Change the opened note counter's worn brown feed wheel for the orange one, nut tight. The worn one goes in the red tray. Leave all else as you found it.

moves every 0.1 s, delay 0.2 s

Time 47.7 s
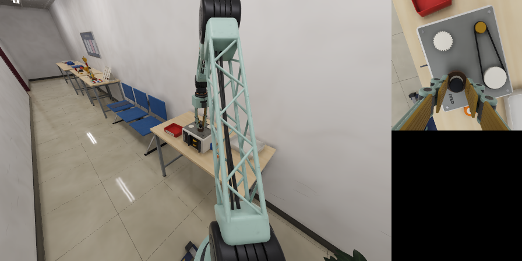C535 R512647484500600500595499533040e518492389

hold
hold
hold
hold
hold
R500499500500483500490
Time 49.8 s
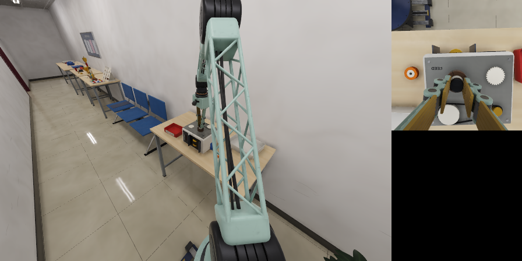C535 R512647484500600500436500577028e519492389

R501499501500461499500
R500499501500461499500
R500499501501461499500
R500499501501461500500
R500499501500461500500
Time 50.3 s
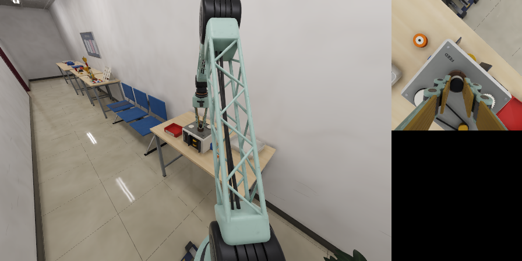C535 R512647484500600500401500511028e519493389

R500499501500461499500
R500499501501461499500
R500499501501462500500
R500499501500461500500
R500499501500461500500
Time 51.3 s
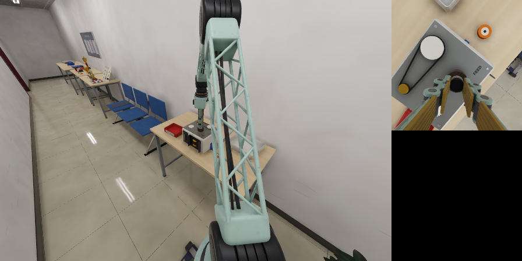C535 R512647484500600500483500401028e519493389

R500499500501462500500
R500499500500462500500
R500499500500461500500
R500499500501461500500
R500499500500461500500
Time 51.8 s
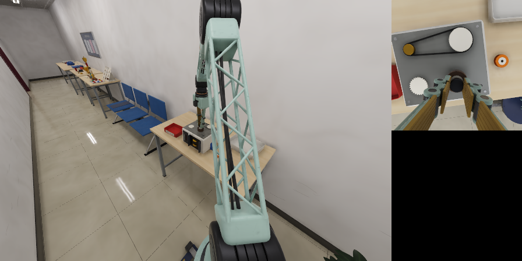C535 R512647484500600500555500417028e519493389

R500499500500461500500
R500499500500464500500
R500499500500471500500
R500499500500480500512
R500499500500490500500
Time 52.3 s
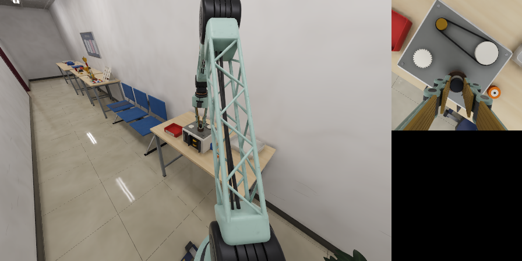C535 R512647484500600500596500474028e519493389

hold
hold
hold
hold
hold
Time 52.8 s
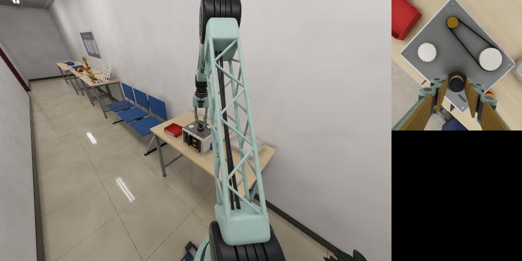C535 R512647484500600500599500487040e518492389

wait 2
R500500500500517500500
R500500500501533500500
R500500500501539500500
R500500500500539500500
R500500500500539500500
R500500500500539500500
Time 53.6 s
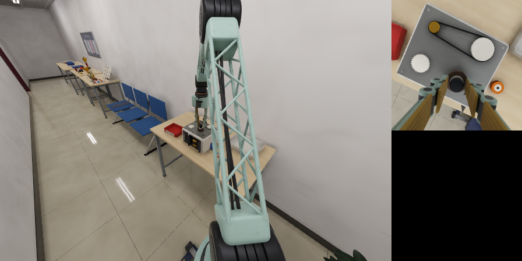C535 R512647484500600501586500449040e518492389

R500499500500539500500
R500500501500539500500
R500501500500539500500
R500500500500538500500
R500500500500538500500
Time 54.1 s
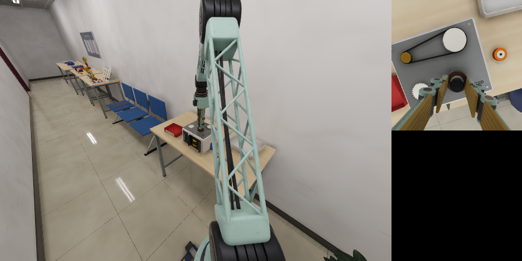C535 R512647484500600500527500404040e518492389

R500500500500539500500
R500500500500539500500
R500500500500539500500
R500500500500539500500
R500501500500538501500
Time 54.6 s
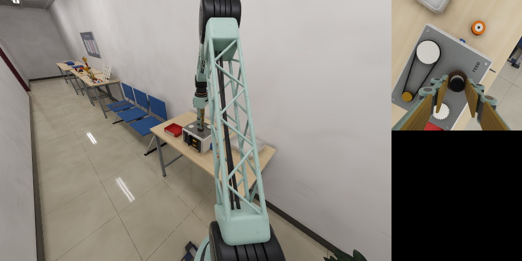C535 R512647484501600500454500411040e518492389

R500500500500538501500
R500500499500539500500
R499500500500539500500
R500500500500539500500
R500500500500539500500
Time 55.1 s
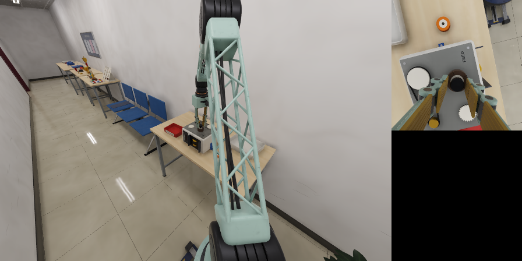C535 R512647484500600500406500467040e519492389

R500500500500538500500
R500500500500538500500
R500500500500539500500
R500500500500539500500
R500500500500539500500
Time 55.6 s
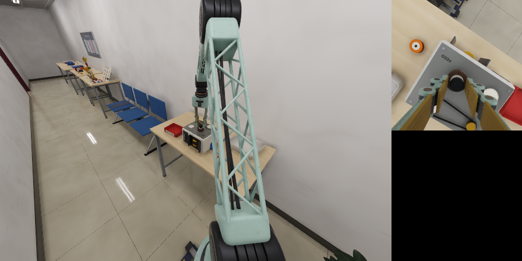C535 R512647484500600500409500541040e518492389

R500500500500539500500
R500500500500539500500
R500500500500538500500
R500500500500539500500
R500500500500539500500
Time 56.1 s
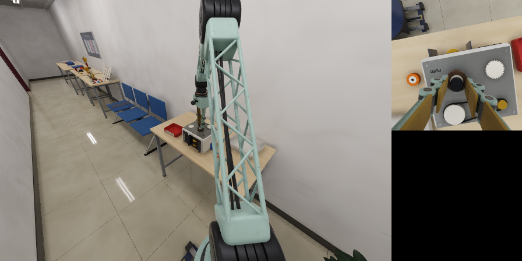C535 R512647484500600500462500592040e518492389

R500501500500538500500
R500501500501539500500
R500500500501539500500
R500499500500538500500
R500500500500539500500
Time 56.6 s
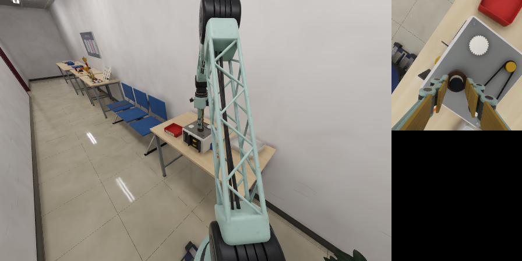C535 R512647484500600500536500593040e518493389

R500500500500539500500
R500500500500536500500
R500500500500528500500
R500500500500519500481
R500500500500510500500
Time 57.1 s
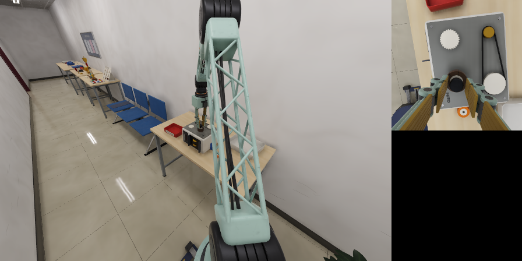C535 R512647484500600500589500545040e518492389

hold
R500500500500500500500
hold
hold
hold
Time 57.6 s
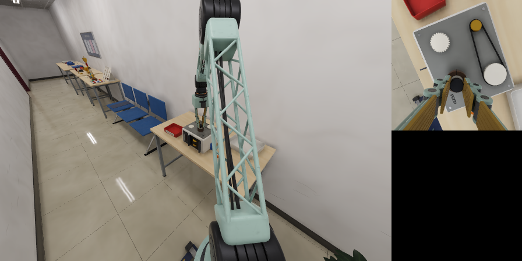C535 R512647484500600500596500528028e518493389

R500500500500500500490
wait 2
R500500500500483500500
R500500500500466500500
R500500500500461500500
R500500500500462500500
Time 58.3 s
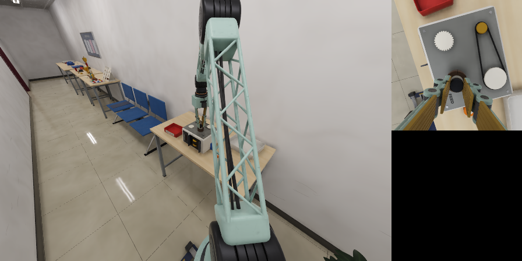C535 R512647484500600500586499551028e518492389

R501500500500462500500
R501500500500461500500
R500500500500461500500
R500500500500461500500
R500500500500461500500
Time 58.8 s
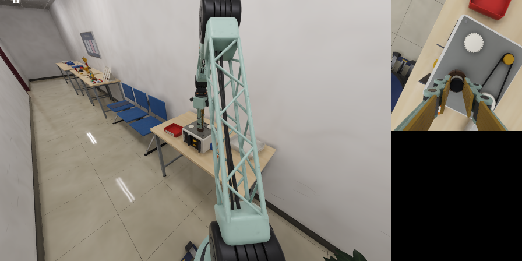C535 R512647484500600500535499594028e518492389

R501500501500461500500
R501500501500461500500
R501500501500462499500
R500500501500462499500
R500500501500461499500
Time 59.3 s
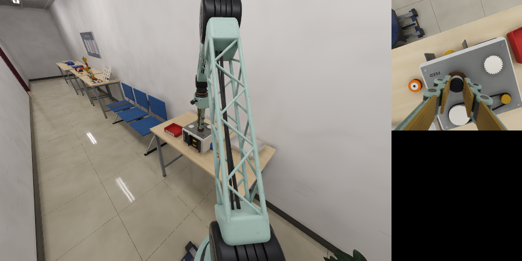C535 R512647484499600500461500592028e519492389

R500500501500461500500
R501500501500461500500
R501500501500461499500
R500500501501461499500
R500500501501461500500
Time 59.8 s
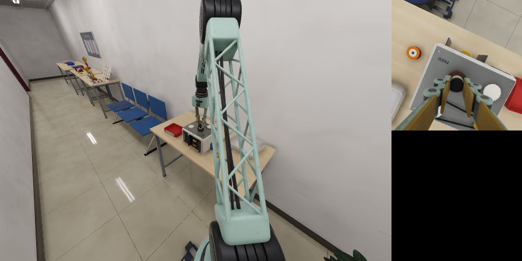C535 R512647484500600500408500540028e519492389

R500500501500461500500
R500500501500461499500
R500500501500461500500
R500500501500461500500
R500500501501462500500
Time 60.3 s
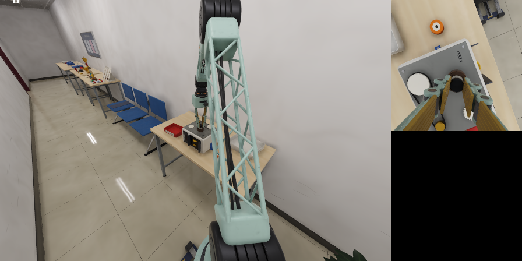C535 R512647484500600500409500459028e519493389

R500500501501462500500
R500500501500461500500
R500500501500461499500
R500500501501461500500
R500500501501461500500
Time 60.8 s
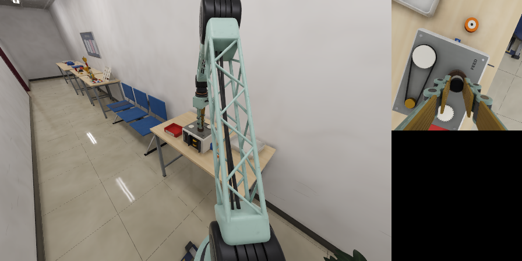C535 R512647484500600500461500408028e518493389

R500500501500461500500
R500500501500461499500
R500500500501462500500
R500500500501461500500
R500500500500461500500
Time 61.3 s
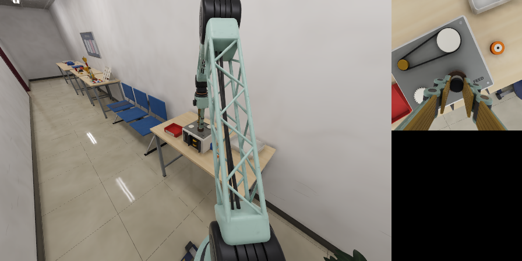C535 R512647484500600500528500404028e519493389

R500499500500461500500
R500499500500462500500
R500499500500461500500
R500499500500463500500
R500499500500472500500
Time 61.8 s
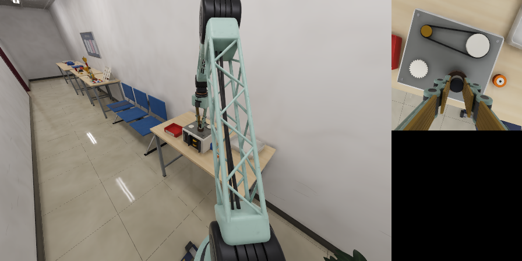C535 R512647484500600500590500456028e519492389

R500500500500481500512
R500500500500490500500
R500500500500497500500
R500499500
hold
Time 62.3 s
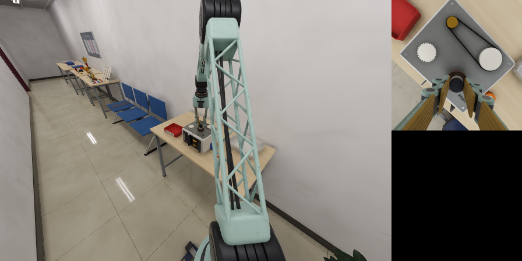C535 R512647484500600500599500487039e518493389

hold
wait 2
R500500500500517500500
R500500500500533500500
R500500500500539500500
R500500500500539500500
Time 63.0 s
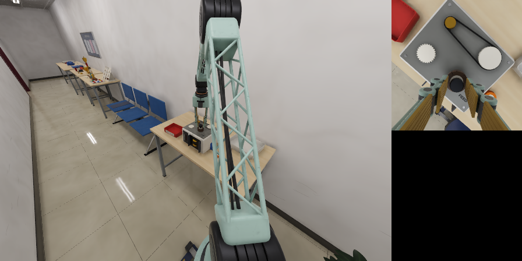C535 R512647484500600500595500469040e519492389

R500500500500539500500
R500500500500539500500
R500500500500539500500
R500500500500538500500
R500500500500539500500
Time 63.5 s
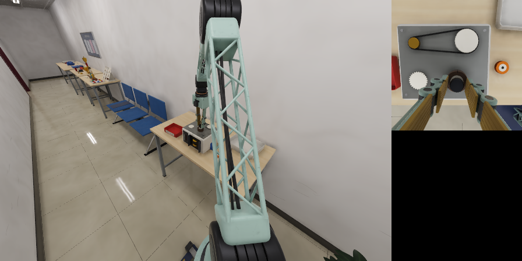C535 R512647484500600500554500416040e519492389

R500500500500539500500
R500500500500539500500
R500500500500539500500
R500500500500538500500
R500500500500538500500
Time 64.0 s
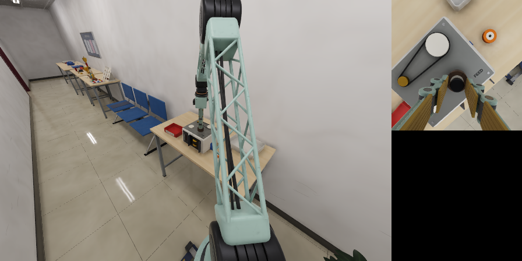C535 R512647484500600500482500402040e519492389

R500500500500539500500
R500500500500539500500
R500500500500539500500
R500500500500539500500
R499500500500539500500
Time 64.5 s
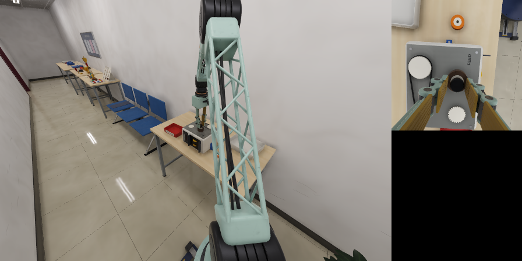C535 R512647484500600500420500441040e519492389

R499500500500538500500
R500500500500538500500
R501500500500539500500
R500500500500539500500
R500500500500539500500
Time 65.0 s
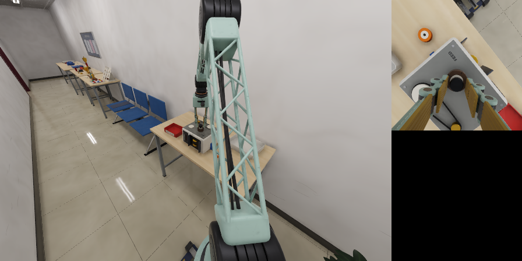C535 R512646484500600500401500512040e518492389

R500500500500539500500
R500500500500538500500
R500500500500538500500
R500500500501539500500
R500500500501539500500
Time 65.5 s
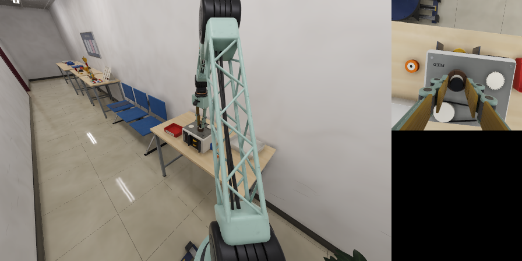C535 R512646484501600500436500577040e518492389

R500500500500539501500
R500501500500539501500
R500500500500539500500
R499499500500538500500
R500500500500538500500
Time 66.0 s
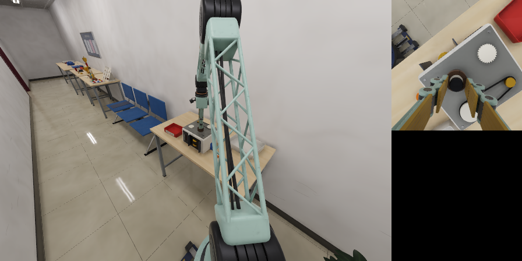C535 R512647484500600500507500600040e518492389

R501501500500539500500
R500500500500539500500
R500500500500539500500
R500500500500536500500
R500500500500528500500
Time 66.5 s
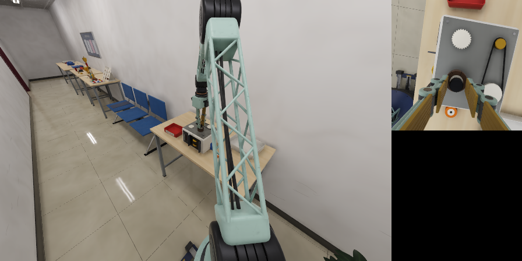C535 R512647484500600500578500562040e518492389

R500500500500519500481
R500500500500510500500
R500500500
hold
hold
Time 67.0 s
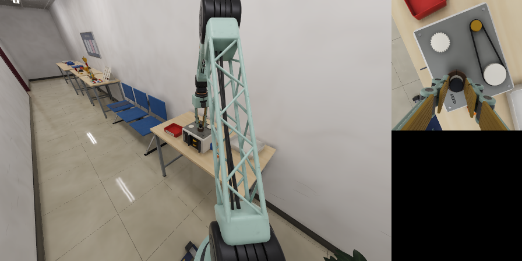C535 R512647484500600500596500527029e518492389

hold
hold
R500500500500483500490
R500500500500467500500
R500500500500461500500
R500500500500461500500
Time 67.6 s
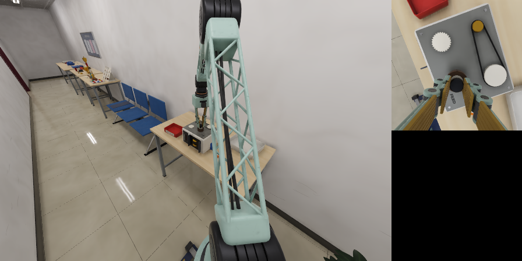C535 R512647484500600500593500537028e518492389

R500500500500461500500
R500500500500462500500
R501500500500461500500
R501500500500461500500
R500500500500461500500
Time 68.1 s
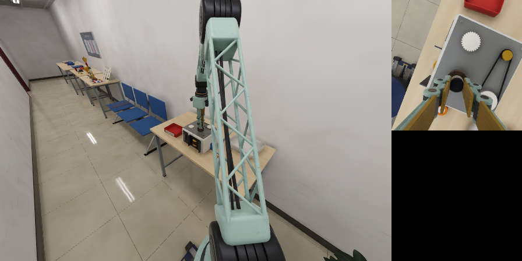C535 R512647484500600500542500591028e518492389

R500500500500461500500
R500500501500462500500
R501500501500462500500
R501500501500461500500
R500500501500461500500
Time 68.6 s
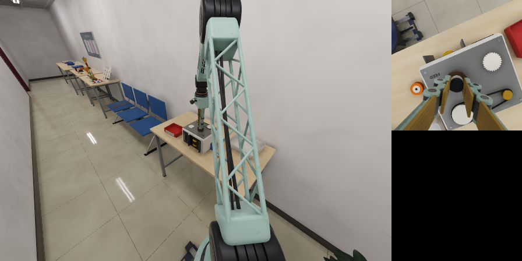C535 R512647484500600500469500595028e519492389

R500500501500461499500
R500500501501461500500
R500500501500461500500
R500499501500461499500
R500499501501461500500
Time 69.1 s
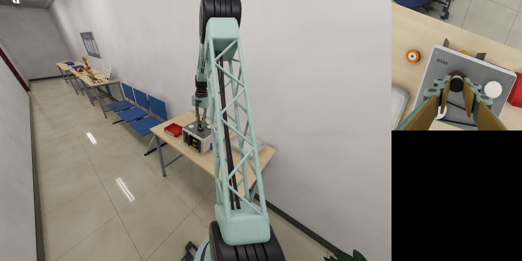C535 R512647484500600500409500541028e519492389

R500499501501462500500
R500499501500461499500
R500499501500461500500
R500499501501461500500
R500499501501461500500
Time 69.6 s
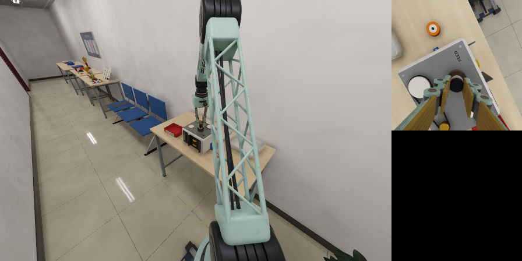C535 R512647484500600500403500474028e519492389

R500499501500462500500
R500499501500461500500
R500499501501461500500
R500499501501461500500
R500499501500462499500
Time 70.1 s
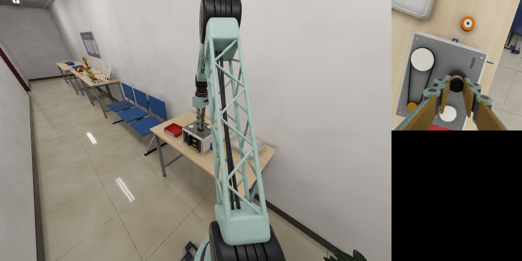C535 R512647484500600500454500411028e519492389

R500499501500461499500
R500499500501461500500
R500499500500461500500
R500499500500461500500
R500499500500461500500
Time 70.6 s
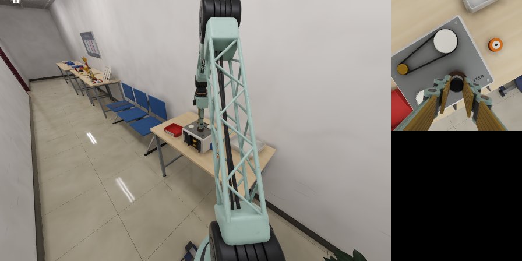C535 R512646484500600500520500402028e519492389

R500499500500462500500
R500499500500462500500
R500499500500461500500
R500499500500464500500
R500499500500471500500
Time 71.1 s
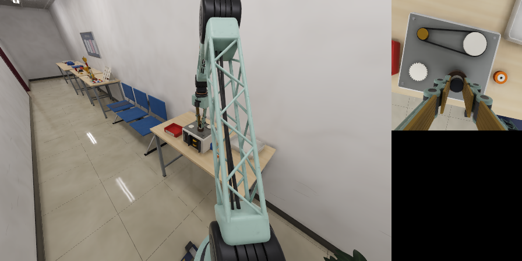C535 R512646484500600500582500442028e518492389

R500499500500480500512
R500499500500490500500
hold
R500499500500500500500
hold
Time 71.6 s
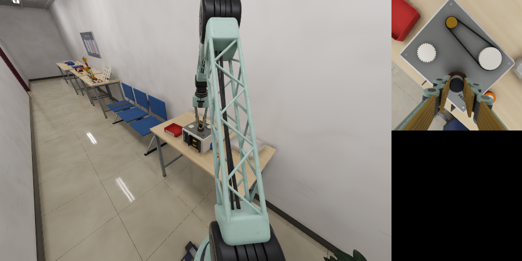C535 R512646484500600500599500486040e518492389

hold
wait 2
R500500500500517500500
R500500500500534500500
R500500500500539500500
R500501500500539500500
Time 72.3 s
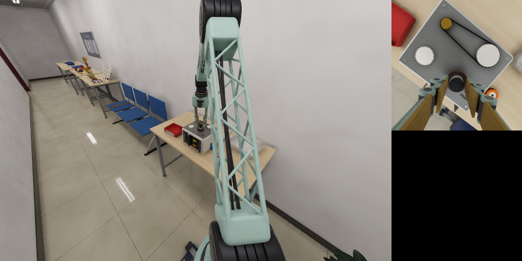C535 R512646484500600500595500469040e518492389

R500501500500539500500
R500500500500539500500
R500499500500538500500
R500500500500538500500
R500500500500539500500
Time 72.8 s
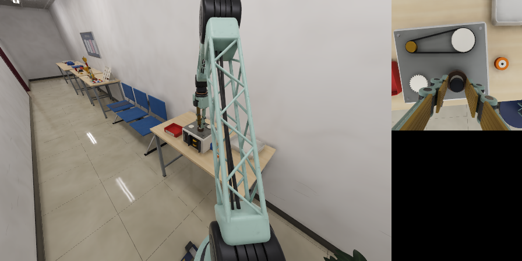C535 R512646484500600500547500412040e518492389

R500500500500539500500
R500500500500539500500
R500501500500538500500
R500500500500538500500
R500500500500539500500
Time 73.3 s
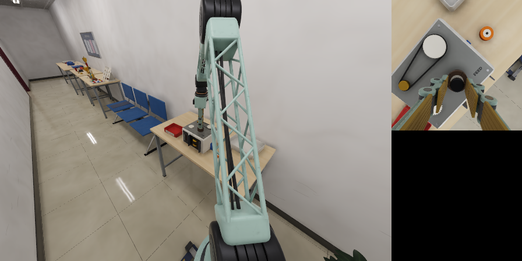C535 R512646484500600500474500403040e519492389

R500500500500539500500
R500500500500539500500
R500500500500538500500
R500500500500538500500
R500500500500539500500
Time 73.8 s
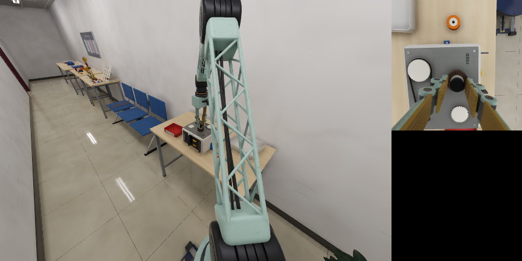C535 R512646484500600500415500447040e519492389

R500500500500539500500
R500500500500538500500
R500500500500538500500
R500500500500539500500
R500500500500539500500
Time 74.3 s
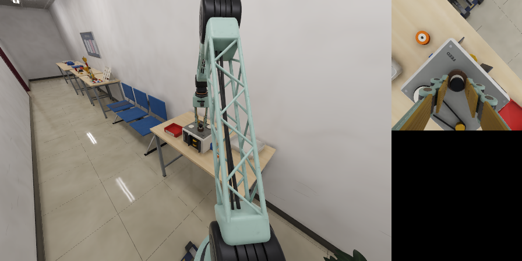C535 R512646484500600500402500519040e519492389

R500501500500539500500
R500500500500539500500
R499500500500538500500
R500500500500538500500
R500500500500539500500
